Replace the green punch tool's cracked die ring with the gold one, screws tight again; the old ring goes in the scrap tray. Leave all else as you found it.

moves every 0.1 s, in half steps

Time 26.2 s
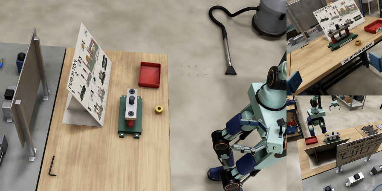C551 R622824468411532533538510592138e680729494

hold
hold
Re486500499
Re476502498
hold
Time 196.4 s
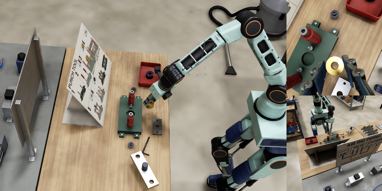C551 R535850529477594525581504559038e621740540

R434436478489552496500e445544485
R432440479491552495500
R430452481493550495500
R430472481495548497500
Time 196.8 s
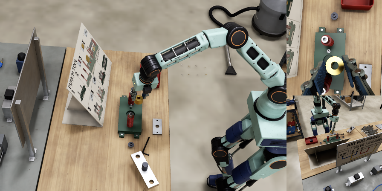C551 R520837524492597524597502523038e607752534

R453524487498542498500
R481574495500534500500
R496590503502520500500
R498576502
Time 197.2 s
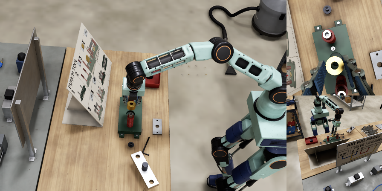C551 R514849523500597524600500498038e597766529

R498556500
R500540500
R500522500
hold
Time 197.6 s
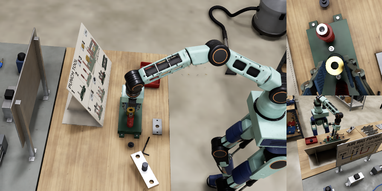C551 R514859523500597525600500498038e596769529

hold
hold
R501498504
R499498508
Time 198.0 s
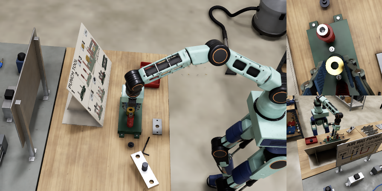C551 R514859523500597524600501498038e596769529

R499498508
hold
hold
hold
R502506498
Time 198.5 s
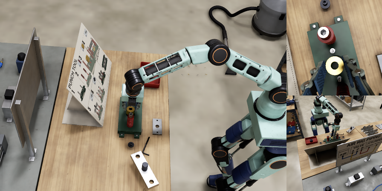C551 R514859524500597524600501498038e596769530

R502512498500502500500
R502512500
R500506500
R501504504
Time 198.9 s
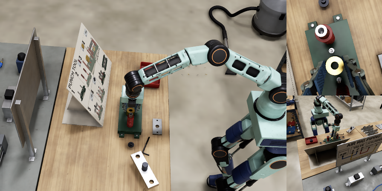C551 R514861524500597524600501497038e595770530

R501502504
R501502504
R502500502
hold
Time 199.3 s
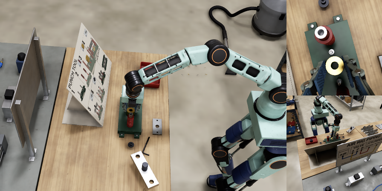C551 R514862525500597524600501497038e596769530

R502500500
R502500500502500500500
R502500500504500499500
R502500500506500499500
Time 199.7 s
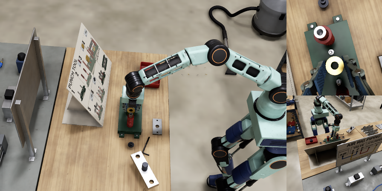C551 R514862525500597525600501497038e596769530

R502500498510500500500
R501502496514500500500
R499502496516500497500
R499502496516500497500
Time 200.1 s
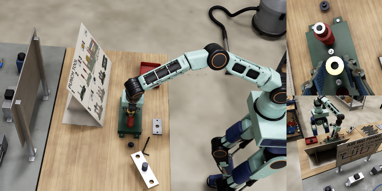C551 R514862524501594535600500497038e594771524

R499504494514500500500
R501504496511500502500
R499504496506500501500
R500506498
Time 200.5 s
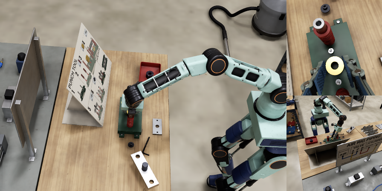C551 R514863523500591542600501497038e593773520

R500508498
R500506500
hold
hold
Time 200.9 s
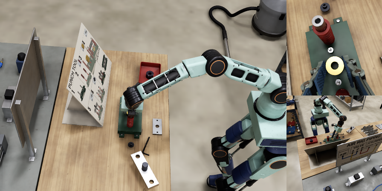C551 R514865523501590543600501497038e593774519

R500500500500500500516
hold
hold
hold
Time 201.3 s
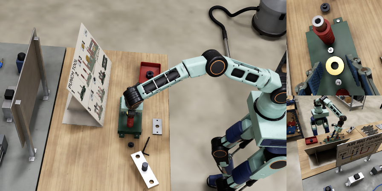C551 R514865523501590543600501497055e593774519

hold
hold
R502478500
R504454499500500500508e509480507
R515430493e518460509
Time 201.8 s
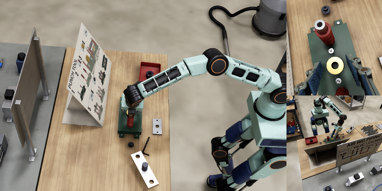C551 R514860523501590543600501497057e594772520

R531424489e528444508
R557432476
R578454469
R588476465
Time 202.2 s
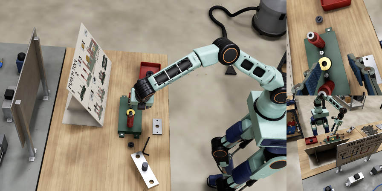C551 R526846518500590543600501498063e603757521

R592496465
R588518465499500496500
R576538469
R547554480
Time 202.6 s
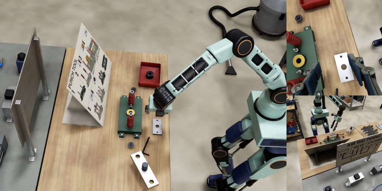C551 R544849510500591542600501498063e611746521

R519560491
R504552497500500498500
R500538500
R500520500
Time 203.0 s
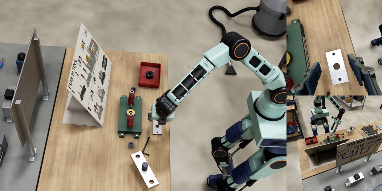C551 R546860509501590543600500498063e608750519

hold
hold
hold
R500518498e491512506
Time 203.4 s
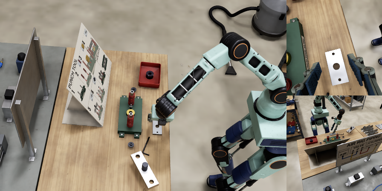C551 R546861509501591542600500498063e608750519

R500536498
R498542498
R498532498
R500526498
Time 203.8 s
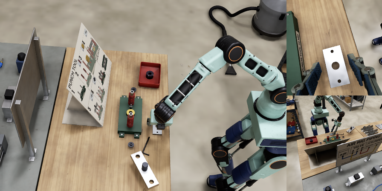C551 R546869509501591542600500498063e605754519

R502520500
R500512500
hold
hold
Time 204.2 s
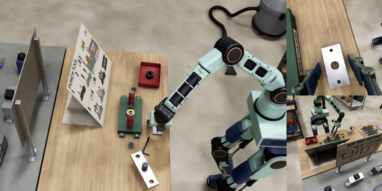C551 R546871509501591542600500498063e604755519

R500500500500500500460
R500500500500500500460
R500500500500500500460
R500500500500500500460
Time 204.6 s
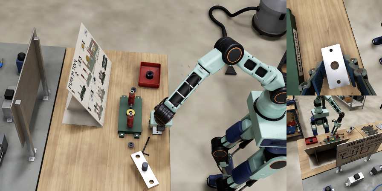C551 R546871509501591542600500498044e604755519

R500500500500500500490
R500500500500500500490
R500500500500500500490
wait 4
R500480502
R495458505
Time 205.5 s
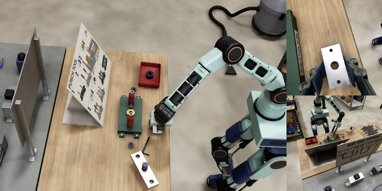C551 R546870509501591542600500498044e604755519

R477446518
R457448531
R438454545
R431460548
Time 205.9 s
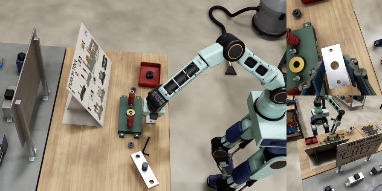C551 R538859515501591542600499498044e605754522

R425472539
R423482527
R427492514
R438500504500500502500
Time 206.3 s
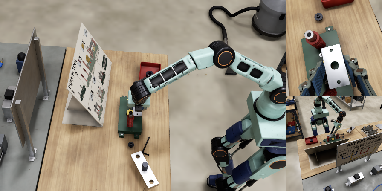C551 R520855522502591542600499497044e598764522

R453502500
R467500499
R484500499
hold
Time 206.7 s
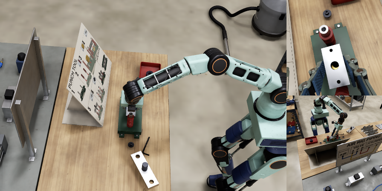C551 R514856522501591542600500497044e594771519

R500498500
hold
R500498500
R500504502
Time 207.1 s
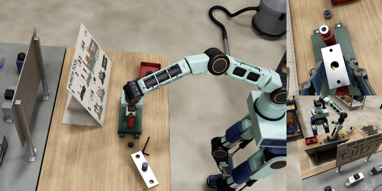C551 R514856522501591542600500498044e594771519

R501508506502500502500
R501510504
R500508500
R500510500
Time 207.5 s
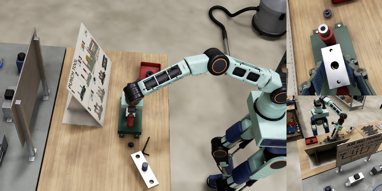C551 R514858523501590543600500497044e594772519

R500512500
R500514500
R500512500
R500506500
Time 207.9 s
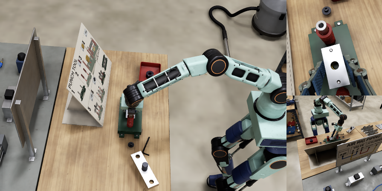C551 R514861523501590543600500498044e594773519

hold
hold
R500500500500500500516
hold
hold
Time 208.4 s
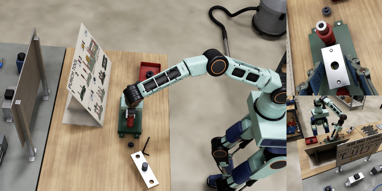C551 R514861523501590543600500497056e593773519

hold
hold
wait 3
R500476500
R500450500
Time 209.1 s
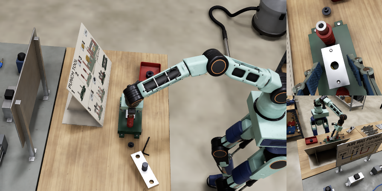C551 R514860523501590543600500498060e594772519

R502422498e511474504
R506412489500498500496
R516420463500490500500
R531444430502480502500
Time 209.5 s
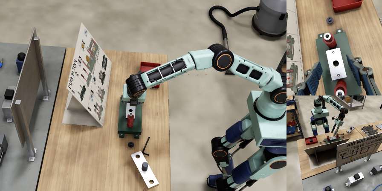C551 R515842519499590543600501501056e598764519

R538466413507472503500
R539480406507464505500
R539488404507460507500
R541488402510456509500
